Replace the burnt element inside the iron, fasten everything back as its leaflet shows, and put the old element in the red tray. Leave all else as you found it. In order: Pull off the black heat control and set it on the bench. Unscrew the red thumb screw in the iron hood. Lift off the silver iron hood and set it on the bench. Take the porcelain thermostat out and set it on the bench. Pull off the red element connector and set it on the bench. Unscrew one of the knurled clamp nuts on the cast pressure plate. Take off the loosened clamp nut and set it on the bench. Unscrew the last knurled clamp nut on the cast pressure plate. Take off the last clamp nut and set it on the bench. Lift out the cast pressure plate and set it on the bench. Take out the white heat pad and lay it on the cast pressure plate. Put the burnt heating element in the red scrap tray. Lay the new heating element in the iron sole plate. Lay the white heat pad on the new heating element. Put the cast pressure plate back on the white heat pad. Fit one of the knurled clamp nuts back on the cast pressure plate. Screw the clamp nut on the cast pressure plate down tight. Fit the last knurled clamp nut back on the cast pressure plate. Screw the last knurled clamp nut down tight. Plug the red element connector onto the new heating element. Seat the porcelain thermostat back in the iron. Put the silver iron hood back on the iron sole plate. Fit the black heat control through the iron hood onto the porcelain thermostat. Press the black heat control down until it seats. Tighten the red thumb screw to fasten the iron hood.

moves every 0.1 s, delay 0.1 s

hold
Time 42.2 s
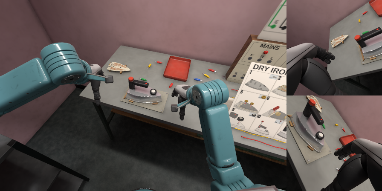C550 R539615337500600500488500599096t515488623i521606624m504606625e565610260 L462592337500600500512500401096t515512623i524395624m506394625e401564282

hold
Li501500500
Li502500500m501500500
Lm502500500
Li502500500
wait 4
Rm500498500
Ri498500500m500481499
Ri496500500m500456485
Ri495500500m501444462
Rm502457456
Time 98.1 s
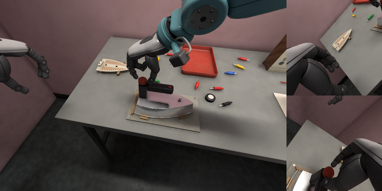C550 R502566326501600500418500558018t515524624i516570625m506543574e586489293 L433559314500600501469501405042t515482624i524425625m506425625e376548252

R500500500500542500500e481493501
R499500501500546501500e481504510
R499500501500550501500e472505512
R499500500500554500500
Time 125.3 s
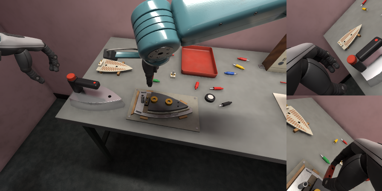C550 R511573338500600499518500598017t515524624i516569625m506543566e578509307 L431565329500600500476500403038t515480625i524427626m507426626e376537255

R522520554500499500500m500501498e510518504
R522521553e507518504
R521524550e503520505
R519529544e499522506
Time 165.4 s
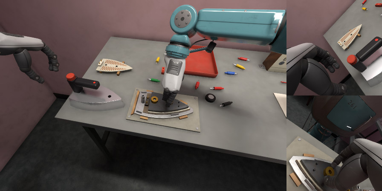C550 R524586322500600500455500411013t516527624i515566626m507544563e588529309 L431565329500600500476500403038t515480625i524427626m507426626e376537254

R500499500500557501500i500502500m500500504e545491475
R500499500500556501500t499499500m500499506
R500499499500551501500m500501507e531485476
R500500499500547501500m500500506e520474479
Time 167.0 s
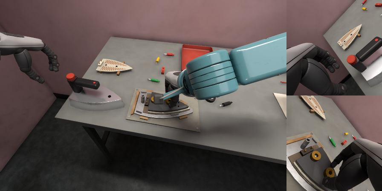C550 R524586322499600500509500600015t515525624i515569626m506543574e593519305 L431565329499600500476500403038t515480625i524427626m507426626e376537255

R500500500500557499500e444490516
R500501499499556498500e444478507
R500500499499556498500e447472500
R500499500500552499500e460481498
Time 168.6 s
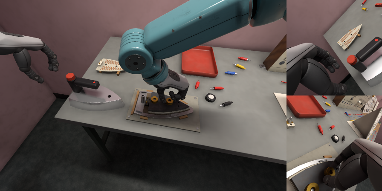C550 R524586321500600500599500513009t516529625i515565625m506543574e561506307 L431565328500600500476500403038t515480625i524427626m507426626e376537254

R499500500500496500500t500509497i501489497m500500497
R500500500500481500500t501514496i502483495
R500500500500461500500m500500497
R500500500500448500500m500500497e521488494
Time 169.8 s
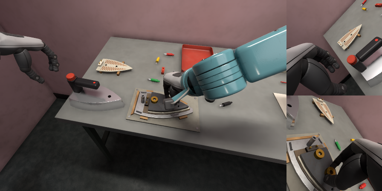C550 R524587321501600500452500588007t516531624i515563625m506543565e602506296 L431565329500600500476500403038t515480625i524427626m507426626e376537254

R500500500500460500500e517497486
R500500500499466500500m500501499
R500500500499469501500
R500500501500472501500e500496498
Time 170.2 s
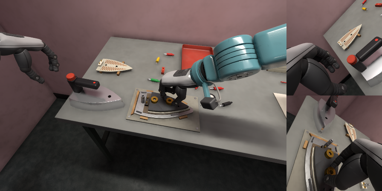C550 R524587321501600499417501556007t516531624i515563625m506544563e606504292 L431565329500600500476500403038t515480625i524427626m507426626e376537254

R500500501501475500500e508517503
R500500501501475500500e516533505
R500499500500475500500e515539507
R500499500500469500500e508545510
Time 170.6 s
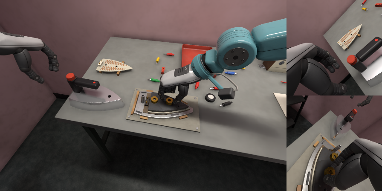C550 R524586322500600500402500518008t516531624i515563625m506544563e610513293 L431565329500600500476500403038t515480625i524427626m507426626e376537254

R500499500500459500500e498546515
R500500500500450500500
R500499500500446500500
R500498500500444500500
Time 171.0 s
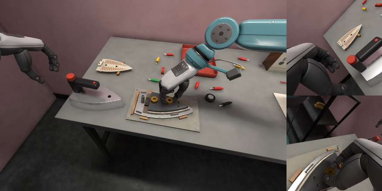C550 R524586322500600500412500453008t516531624i515563625m506544563e605528301 L431565329499600500476500403038t515480625i524427626m507426626e376537255

R500499500500443500500e456508525
R499500500500442499500
R499500500500442498500e449497519
R500500500500451498500
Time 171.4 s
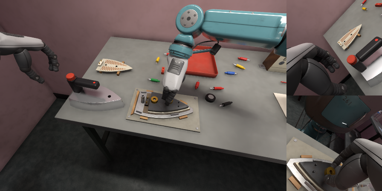C550 R524586321499600500475499403008t516531624i515563625m506544563e586530309 L431565329499600500476500403038t515480625i524427626m507426626e376537254

R500499500500473499500
R501500500500491499500
R501500500
Rt500514495m500501500
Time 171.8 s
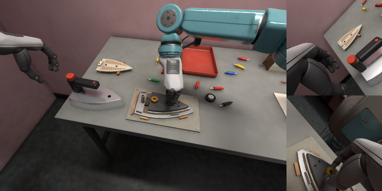C550 R524585321499600499499499400008t516531624i515563625m506544563e580530311 L431565328499600500476500403038t515480625i524427626m507426626e376537255

hold
R500499500501507500500e505495498
R501497500501517500500
R502494501500530500500
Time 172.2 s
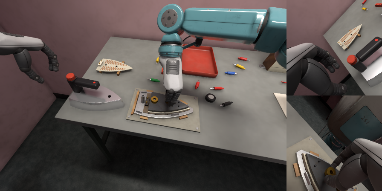C550 R524585322500600500488500401008t514531624i515563625m506545563e582529310 L431565329500600500476500403038t515480625i524427626m507426626e377537255

R502492502500541500500e533495489
R504492506500548500500e540493484
R507492509500550500500e542493480
R512495516500551501500e540494478
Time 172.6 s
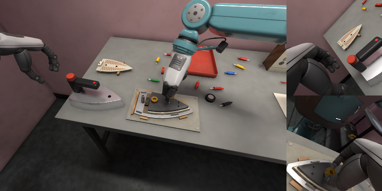C550 R526582324501600500430501429008t514531624i515563625m506545563e598526304 L431565329500600500476500403038t515480625i524427626m507426626e376537255

R517498523500552501500e539494475
R520500527500552501500e534493475
R520500527500552500500e527491477
R520500527500552500500e522487478
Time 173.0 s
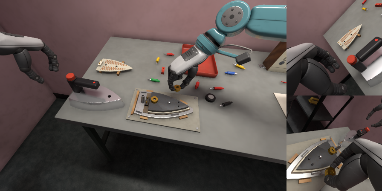C550 R533582334501600500400501497008t514531624i515563625m506545563e612523294 L431565329500600500476500403038t515480625i524427626m507426626e376537254

R520501527501552500500t503514496e516484481
R519507525501548500500e508482488
R517514523500544501500e501488496
R513522518500535500500e500505502 Le500500500
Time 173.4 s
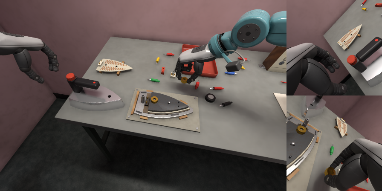C550 R541585345500600499422500563008t515531624i515563625m506545563e616517289 L431565329500600500476500403038t515480625i524427626m507426626e376537255

R507528511501521500500e501520505
R503526505501509499500
R502514501
hold
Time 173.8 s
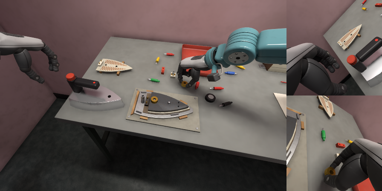C550 R543594348500600500436500577008t515531624i515563625m506545563e616523291 L431565329500600500476500403038t515480625i524427626m507426626e376537254

R500500500
hold
hold
R500502500
R500503500
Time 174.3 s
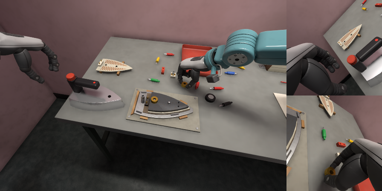C550 R543594348500600500436500577008t515531624i515563625m506545563e616523291 L431565329500600500476500403038t515480625i524427626m507426626e376537255

R500504500
R500505500
R500505500
R500505500
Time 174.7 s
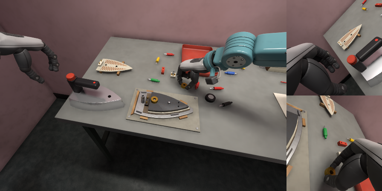C550 R543596348500600500436500577008t515531624i515562625m506545563e616524292 L431565329500600500476500403038t515480625i524427626m507426626e376537255

R500500500
hold
hold
hold
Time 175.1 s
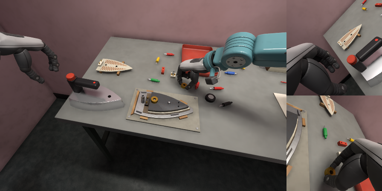C550 R543596348500600500436500577008t515531624i515562625m506545563e616524291 L431565329500600500476500403038t515480625i524427626m507426626e376537255

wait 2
Rt501510497i501491497
Rt500502500i500498500
Rt500499500i500501500
Rt500499500i500501500
R500500500t500498500i500502500
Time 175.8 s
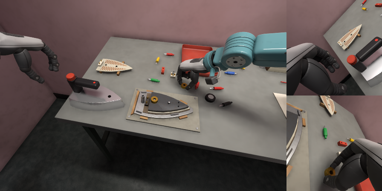C550 R543596348500600500436500577011t515528624i515564625m506545563e616524292 L431565329500600500476500403038t515480625i524427626m507426626e376537255

R500499500500501500500t500498500i500503500
R500494500500508500500t500495500i500506500m500500502
R500487500500517500500i500506500m500498506
R498479499500529500500i500504500m500500506
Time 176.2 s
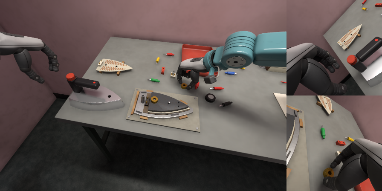C550 R543593348500600500445500584017t515524624i515569625m506545565e616523291 L431565329500600500476500403038t515480625i524427626m507426626e376537254

R495475497500539500500m500500506
R489474493500545500500m500500502e474480517
R483478488500547500500m500500502e462476523
R475484482500548500500m500500502e448478528
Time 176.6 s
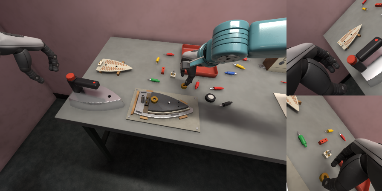C550 R539583345499600500504500600019t515523624i515571625m506544570e606516297 L431565329499600500476500403038t515480625i524427626m507426626e376537255

R469489477500548499500
R465492474500548499500m500500502
R463494472500548499500m500500502e424489519
R462495471499548499500e422479507 Le500500500
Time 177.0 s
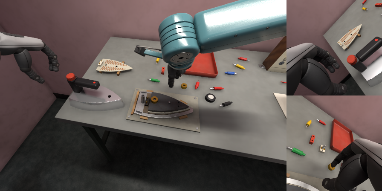C550 R525579335499600501567500574019t515523624i515571625m506544573e578511307 L431565329499600500476500403038t515480625i524427626m507426626e376537255

R464494472499546499500e430483500
R470495477499538500500m500499501e446491496 Le500497499
R478497483499528500500e461493494
R488499491500516500500e479494495
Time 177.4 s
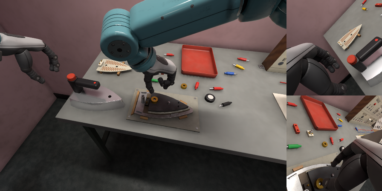C550 R514578326500600500595500531019t515523624i515571625m506544574e558506307 L431565329499600500476500403038t515480625i524427626m507426626e377536255

Le500501500
R500500499
hold
hold
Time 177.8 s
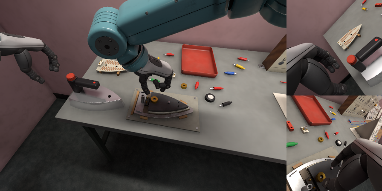C550 R512577324500600501598500522019t515523624i515571625m506543574e553505305 L431565329500600500476500403038t515480625i524427626m507426626e376537254

R500509500499500500500t501501500
R500519500t501505499i501495499m500500499
R500525501t500502500i500499500m500501500
R500523500t500503500i500497500
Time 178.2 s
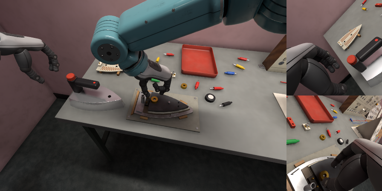C550 R512584324500600499598500522015t515526624i516568625m506543574e552509307 L431565329500600500476500403038t515480625i524427626m507426626e376536254

R500515500t500507499i500493499m500500498
Rt500500501i499500500m500500501
hold
Rt500496501
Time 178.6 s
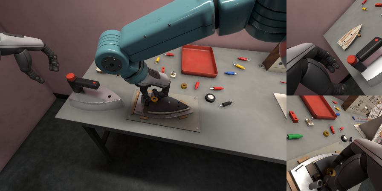C550 R512587324500600500598500522013t515527624i515567625m507544574e551511307 L431565329500600500476500403038t515480625i524427626m507426626e376536255

Rt500498500
Rt500506500i500496501
R500500499500499500500
Ri500495500
Rt500501500i501492500
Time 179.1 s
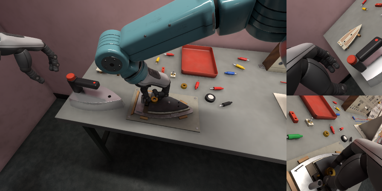C550 R512587324500600500597500523010t515530625i515566626m507544575e551511307 L431565329500600500476500403038t515480625i524427626m507426626e376536255

Rt500504499i501494499
Rt501513496i502487496m500500497
R500500499500498500500t502521493i503481493
R500500499500497500500t502523492i504479492m500500497
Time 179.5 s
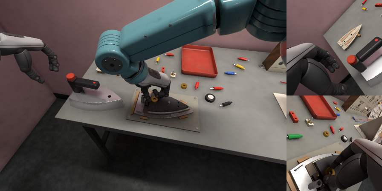C550 R512587324500600500597500523008t515530625i515563626m507544574e551511307 L431565329500600500476500403038t515480625i524427626m507426626e376537254

R500500500500494500500i504479492m500500497
R500500500500489500500m500500497
R500500500500483500500m500500497e506492498
R500500500500477500500i502479492m500500497
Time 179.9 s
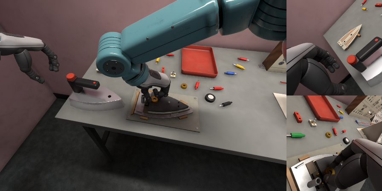C550 R512587324500600500594500535007t516532625i517563626m507544570e553509307 L431565329500600500476500403038t515480625i524427626m507426626e376537255

R500499501500468500500
R500500501500458500500m500500497
R500500500500451500500e535497501
R501500500500448500500m500500497
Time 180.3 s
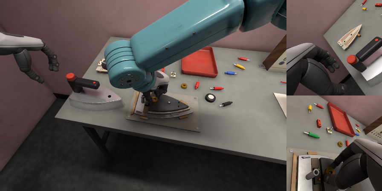C550 R512587324500600500570500571007t516531625i515562626m507544567e558506307 L431565329500600500476500403038t515480625i524427626m507426626e376536254

R501500500500448501500
R500500500500448501500
R500500501500448500500m500501498e549501490
R501500501500448500500
